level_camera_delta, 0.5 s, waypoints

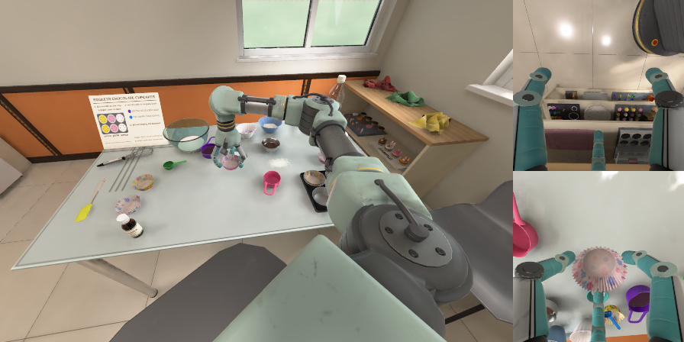R -101 458 521, 0 100 1, -86 -1 51, 76, tips 0 -47 147, 40 23 147, -39 22 147. L -504 406 -448, 0 100 0, 77 0 64, 142, tips 0 82 147, 71 -41 147, -71 -41 147. Base. Head -40 45. Camera 546, 0 70 71, 100 0 0

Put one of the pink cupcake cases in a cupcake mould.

R710497490499495500498t500500500i499500500m501500500 L500500500500500500500 B500500500 E500500
